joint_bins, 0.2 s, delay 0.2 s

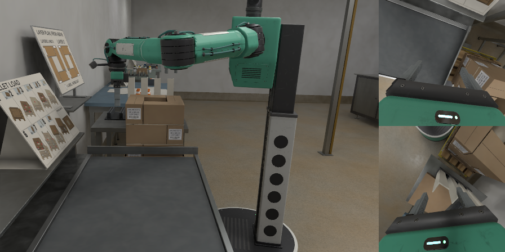R joints 80 66 -74 117 89 -97 81, 503 -339 1110, 1 1 -100, 51 86 1, 75. L joints 78 58 -81 101 83 -90 -116, 588 339 1037, 1 0 -100, 36 -93 0, 99. Torso joints 734. Base. Camera 134 1509 1267, 13 -96 -26, -99 -14 4

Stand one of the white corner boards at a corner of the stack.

126 128 127 128 126 130 127 174 128 128 128 128 128 128 128 230 128 128 128 128
